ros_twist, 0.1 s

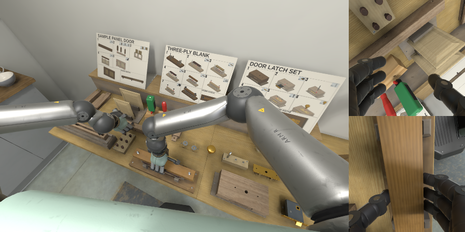R 354 91 925, 1 -3 -100, -97 26 -2, 39, tips 0 -29 145, 23 28 146, 0 28 147, -23 28 147. L 522 318 1033, 63 11 -77, 57 61 55, 62, tips 0 41 145, 23 -38 147, 0 -39 147, -23 -39 147. Base. Head 7 52. Camera 114 -4 1623, 62 8 -78, 12 -99 -1

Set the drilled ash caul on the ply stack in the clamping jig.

right_twist: {linear: {x: -0.001, y: 0.000, z: -0.030}, angular: {x: 0.00, y: 0.00, z: 0.00}}
right_gripper: {position: 0.025}
right_thumb: {thumb_x: 0.000, thumb_y: 0.000, thumb_z: 0.000}
right_index: {index_x: 0.000, index_y: 0.000, index_z: 0.000}
right_middle: {middle_x: 0.000, middle_y: 0.000, middle_z: 0.000}
right_ring: {ring_x: 0.000, ring_y: 0.000, ring_z: 0.000}
left_twist: {linear: {x: 0.000, y: 0.000, z: 0.000}, angular: {x: 0.00, y: 0.00, z: 0.00}}
left_gripper: {position: 0.062}
left_thumb: {thumb_x: 0.000, thumb_y: 0.000, thumb_z: 0.000}
left_index: {index_x: 0.000, index_y: 0.000, index_z: 0.000}
left_middle: {middle_x: 0.000, middle_y: 0.000, middle_z: 0.000}
left_ring: {ring_x: 0.000, ring_y: 0.000, ring_z: 0.000}
cmd_vel: {linear: {x: 0.000, y: 0.000}, angular: {z: 0.00}}
head: {pan: 0.00, tilt: 0.00}
